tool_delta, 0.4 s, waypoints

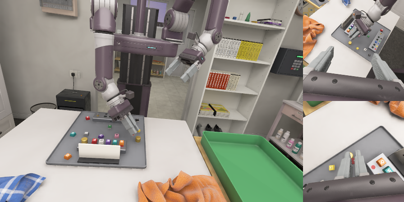R -25 373 553, 62 75 -25, -36 -1 -93, 12. L 120 147 647, -59 73 -34, -49 1 87, 94. Base. Camera 433, 5 39 92, 99 -13 0

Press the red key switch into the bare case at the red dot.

R441422440524501475488 L500500500 B500500500
